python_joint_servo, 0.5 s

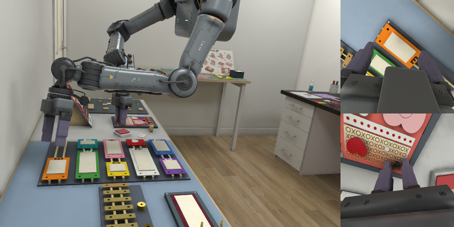R joints 60 18 -105 96 -69 -31 136, 320 -50 846, 0 0 -100, -50 87 0, 22. L joints 19 16 -6 80 1 -91 26, 567 390 927, 13 30 -95, 45 -87 -21, 94. Torso joints 638. Base. Camera 475 1273 1276, -27 -92 -27, -96 25 10
right.servo_j([1.040, 0.311, -1.824, 1.679, -1.199, -0.547, 2.381])
right.gripper.move(0.022)
left.servo_j([0.338, 0.285, -0.112, 1.396, 0.021, -1.588, 0.459])
left.gripper.move(0.094)
torso.move(0.638)
base.move(0.000, 0.000, 0.000)

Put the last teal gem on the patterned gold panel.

right.servo_j([1.070, 0.372, -1.791, 1.787, -1.268, -0.541, 2.466])
